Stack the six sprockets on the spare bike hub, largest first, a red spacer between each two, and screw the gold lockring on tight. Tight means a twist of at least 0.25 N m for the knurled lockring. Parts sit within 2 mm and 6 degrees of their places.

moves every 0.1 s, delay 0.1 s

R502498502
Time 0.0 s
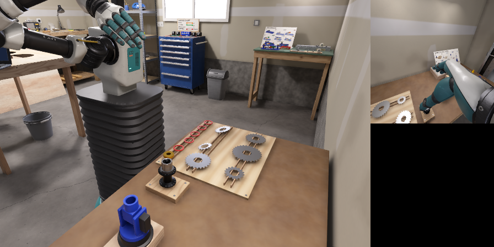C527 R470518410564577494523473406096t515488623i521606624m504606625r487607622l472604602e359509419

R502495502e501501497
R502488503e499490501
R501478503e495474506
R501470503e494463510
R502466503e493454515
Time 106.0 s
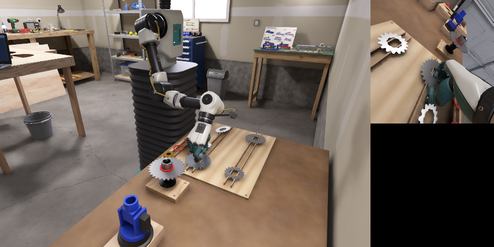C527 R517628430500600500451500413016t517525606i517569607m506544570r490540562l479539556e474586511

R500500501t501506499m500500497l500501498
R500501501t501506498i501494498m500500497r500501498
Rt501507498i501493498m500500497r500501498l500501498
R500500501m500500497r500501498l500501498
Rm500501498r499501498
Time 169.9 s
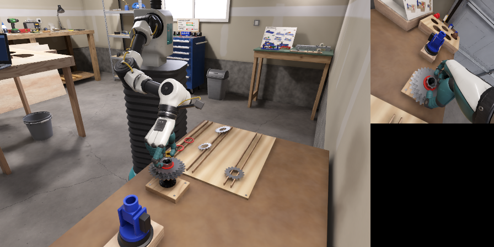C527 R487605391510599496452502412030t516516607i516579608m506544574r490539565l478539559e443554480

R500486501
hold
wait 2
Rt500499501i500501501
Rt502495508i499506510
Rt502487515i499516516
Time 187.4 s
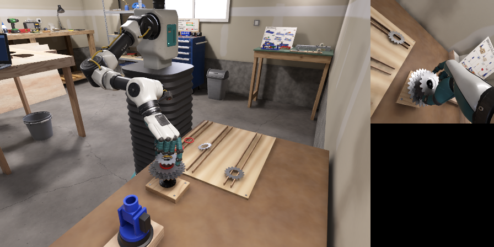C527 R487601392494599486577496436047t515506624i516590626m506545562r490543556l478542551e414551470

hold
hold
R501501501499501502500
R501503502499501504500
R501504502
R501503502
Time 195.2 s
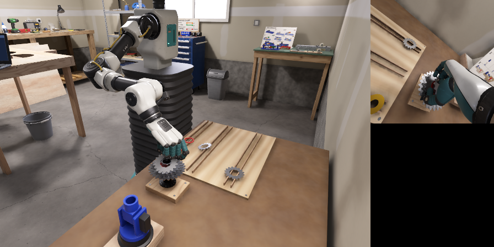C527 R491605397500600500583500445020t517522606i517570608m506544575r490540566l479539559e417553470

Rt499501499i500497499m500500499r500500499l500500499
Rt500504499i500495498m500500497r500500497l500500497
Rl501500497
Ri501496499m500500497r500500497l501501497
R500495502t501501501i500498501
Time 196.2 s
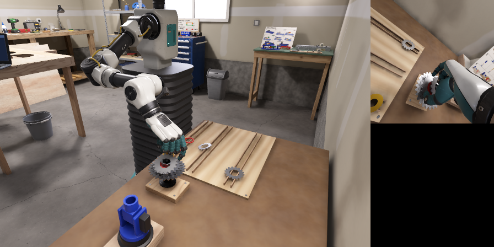C527 R490600396499600498583500445040t517509622i515585624m506543573r490540564l479539557e415549468

R491486488495500503500t498496500l500500502
R495492494497500502500
hold
hold
hold
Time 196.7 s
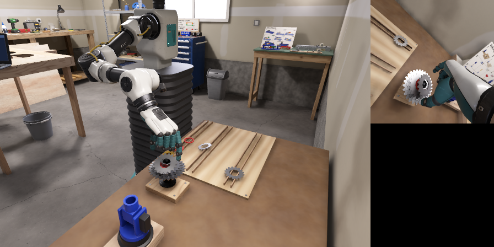C527 R486594390494599491583500445057t515497624i515596625m506544575r490540566l479539559e415545467

hold
hold
R500498502
hold
R500498502
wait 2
Ri500501500
Rt500498500i500503500
Rt500495500i500506499
Rt500492500i500507499
Rt500493499i500506499
Ri500504499
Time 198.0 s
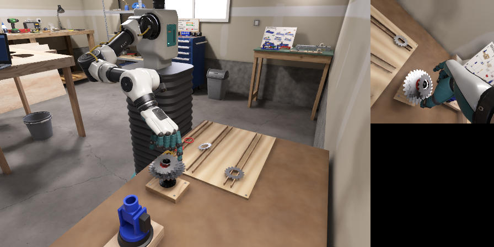C527 R486594390494599491583500445065t515492624i515602625m506544575r490540566l479539559e415545467

hold
hold
hold
R499498500503500499500t500509501i500495501
R499498499507501497500
R498499497511502495500i500495501
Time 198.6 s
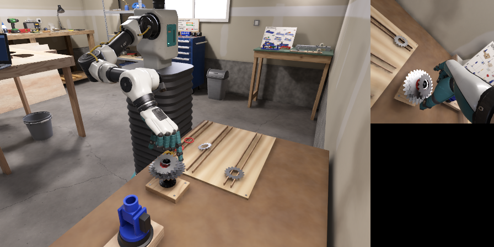C527 R486594390495600494583501445065t515493624i515602625m506544575r490540566l479539559e415545467

R498499495513502494500i500498500
R498499495515502493500
R498499495516502493500i500502499
R498499495516502493500i500504498
R498500496515501494500i500504498
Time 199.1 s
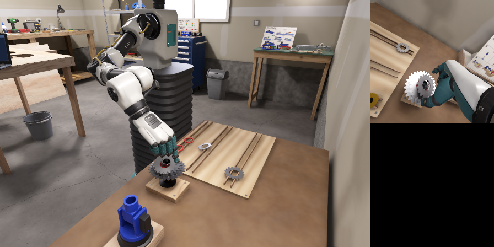C527 R486595388506598517581505442056t515497624i515593627m506544575r490540566l479539559e424548465

R500505499511501495500i500505498
R500511503507501497500t500505501i500504499m500500499r500500499
R500515504t500501500i500505498r499500500
R499514504501500500500i500504498r499500500
R500508503t500498500r500500501
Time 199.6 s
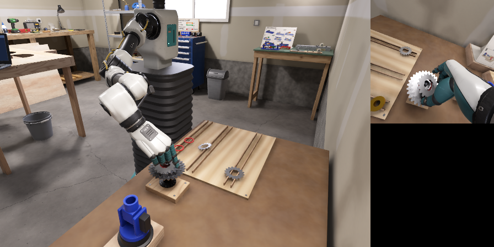C527 R486600388512594531581508442054t515499624i515594627m506544574r490540566l479539560e435549462

R500502503m500500501
R500498502i500504498
Ri500504498
Rt500503500i500506498r500500499
Rt500507501i500502500m500500498r500500498l500500498
R500499503t500509501i500499500m500500497r500500497l501500497
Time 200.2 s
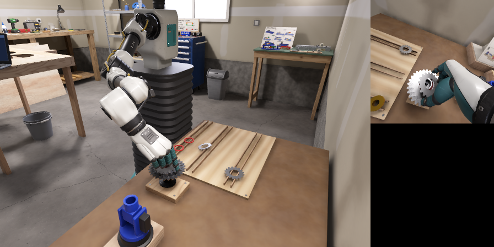C527 R486602388512594531581509442055t515499625i515594627m506544575r490540566l479539560e437550463

R500500503m500500497r500500497
R500501503i500497500m500500497r500500497l501501497
R500501502t500505500i500498500m500500497r500500497
R500501502m500500497r500500497l500500498
R500501503m500500497r500500497l500500498
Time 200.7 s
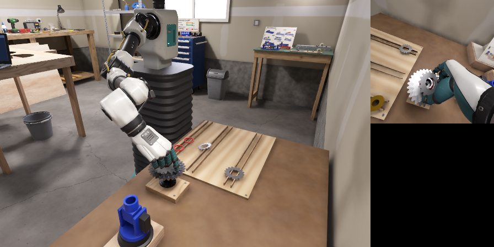C527 R486603388512594531581509442048t515505625i515592627m506544570r490540561l479540555e437551463

Rt500503500i500501500m500500497l500500498
Rt500501500i500502500m500500497r500501498l500501498
Rt500499499i500503499m500500499r500502500l500501500
Ri500503499m500500501l500500501
Rt500499500m500500503r500500502l500499502
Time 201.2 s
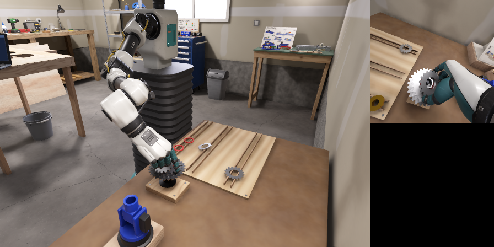C527 R486603388512594531581509442049t515504625i515594627m507544566r490541559l479541553e436551463

Rt500498500i500494499m500500508r500499507l500498506
R500498502t500504500i500499500m500500506r500499506
Rt500509500i500496501m500500502r500500502l501500502
Rt500511500i500497501m500500497r500500497l501501497
Ri500494501l501501497
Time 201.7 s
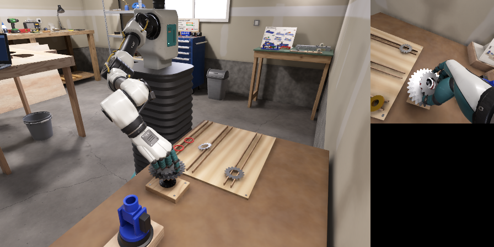C527 R486603388512594531581509442048t515505624i515592626m507544572r490540564l479539558e437551463

Rt501509500m500500497r500500497l501500498
Rm500500497r500500497l500500498
R500498502m500500497l500500498
Rm500500497r500500497l500500498
Rm500500497r500501497l500501498
Rm500500497l500501498
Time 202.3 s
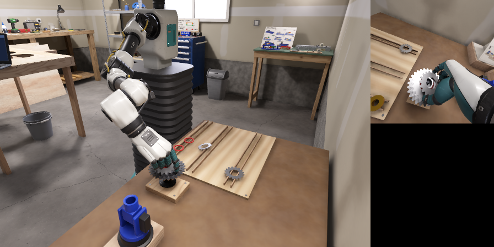C527 R486603388512594531581509442046t515506624i515592627m507544567r491540559l479540554e437551463

hold
Rm500501498r499501499l500501499
hold
R500497502
R500495502r500501499l500501499
R500493502
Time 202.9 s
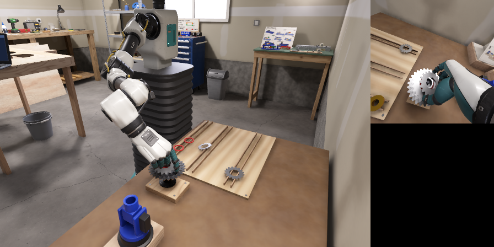C527 R486603388512594531581508442046t515507624i515592627m507545563r490542557l478542551e436551463

R500492502
R500491502
R499489502
R499488502
R499489503
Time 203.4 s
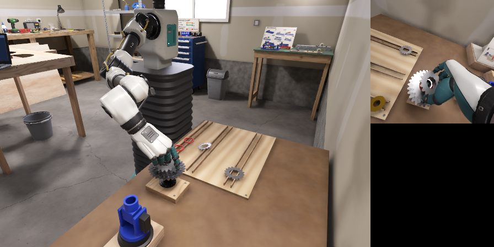C527 R486600388512594531581509442046t515508624i515593626m507545563r490542556l478542551e435550463

R500493503
hold
hold
R500496503496501502500
R500494504492502504500
R500494506487503507500
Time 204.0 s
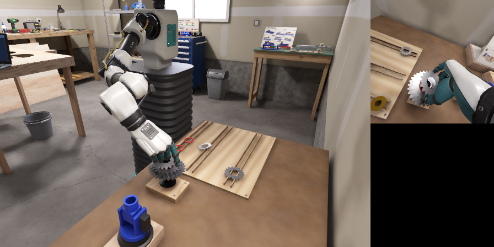C527 R486598388511595528581508441046t515508624i515593626m507545563r490542556l478542551e431550463

R501496508484504508500
R502499510483504509500
R503501510482503508500t499507500i501493500r500501500
R504503509484503507500
R503503508485503506500
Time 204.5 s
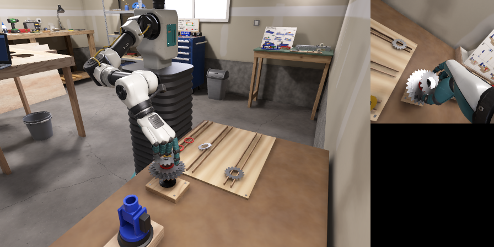C527 R486598391498600502576502436046t515508624i515592626m507545563r490543556l478542551e417549468

R503504507488502505500
R502503506491502504500
R501502504495501502500
hold
hold
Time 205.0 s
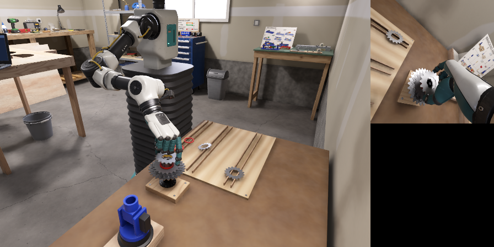C527 R487600392492599487574497433046t514508624i516592626m507545563r490543556l478542551e415552470

Rt502507500
hold
R500499502500501501500
R501502502501502502500
R501504502
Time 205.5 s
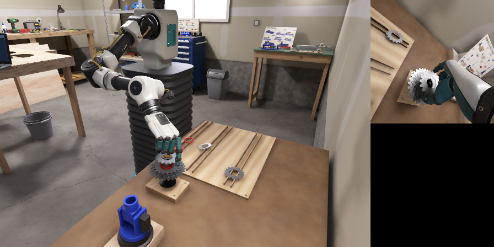C527 R487600392491599487574497433046t515507624i516592626m507545563r490543556l478542551e415552471

R501504501500501501500
R500503501499500501500
R500502501499500501500
R499501501499500501500
hold
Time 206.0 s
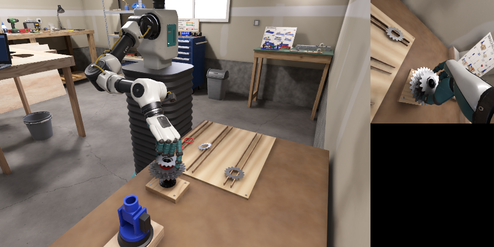C527 R487603392489599487573499432046t515507624i516592626m507545563r490543556l478542551e417556472

R499499500
R499499500
R498499499502500499500
R498498499505500496500
R498498500507500493500t500508500i500492501
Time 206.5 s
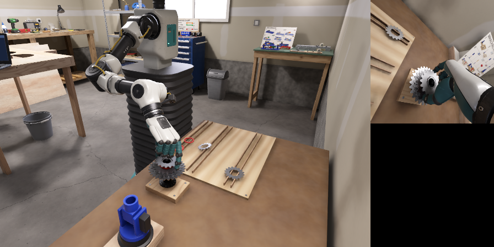C527 R487603392489599487573499432046t516508624i516592626m507545563r490543556l478542551e417556472

R499499500507500491500
R499500501505500492500
R500500502502500494500
hold
R500500502499500499500
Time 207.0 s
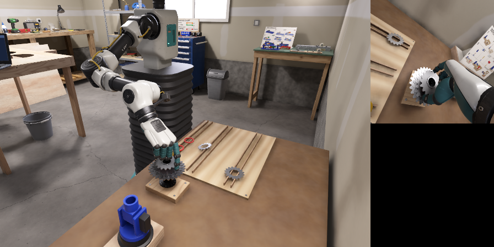C527 R487604392501600496573497432045t515508624i516592626m507545563r490543556l478542551e414551470

hold
hold
hold
Rt501504500i500496500
Rt499500500i500499500
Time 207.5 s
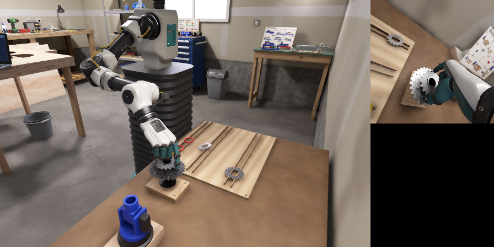C527 R487604392501600495573496432045t515508624i516592626m507545563r490543556l478542551e414551470

Rt500498500i500502500
Rt500496500i500504500
Rt500488500i500506500m500499503r500499502l500499501
Rt501486500i500507499m500500506r500500504l501497503
Rt501487499i500503500m500500506r500499504l501498506
